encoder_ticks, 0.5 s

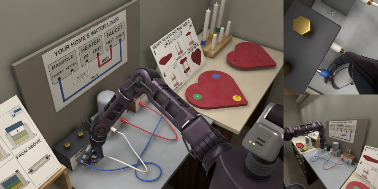R joints -36 112 -17 92 130 -20 143, 413 -495 50, 80 21 -56, -53 -20 -83, 10, tips 12 29 104, 16 53 105, 6 51 104, -8 36 47, -18 35 43. Torso joints 589. Base. Camera 493 279 1056, -31 -70 -65, -92 40 0
1637,3318,1857,3094,3532,1823,3678,10,12,29,104,16,53,105,6,51,104,-8,36,47,-18,35,43,589,0,0,2048

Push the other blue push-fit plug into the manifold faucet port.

1596,3310,1912,3040,3567,1786,3635,0,21,73,71,15,25,91,4,29,92,-9,35,47,-18,35,42,590,0,0,2048
